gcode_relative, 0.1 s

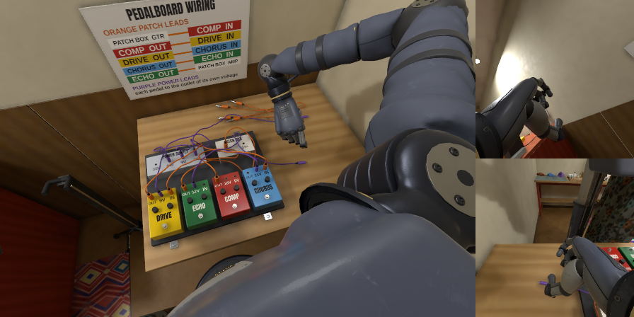R 301 -434 165, -35 -42 -84, -77 64 0, 26, tips 16 18 108, 16 75 108, 7 43 74, -10 40 66, -21 39 59. L 521 285 368, 86 0 -50, -50 0 -86, 33, tips 15 -13 110, 15 -80 110, 7 -43 74, -10 -40 66, -21 -39 60. Base. Head -36 58. Camera 105 -40 671, 43 -31 -85, -59 -81 0

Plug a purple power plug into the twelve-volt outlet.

T1 G91 G1 X-0.1 Y0.1 Z-19.9 A0.0 B0.0 C0.0 S14.0
T1 M100 (thumb) 0.1 1.3 -0.4
T2 G91 G1 X0.0 Y0.0 Z0.0 A0.0 B0.0 C0.0 S34.0
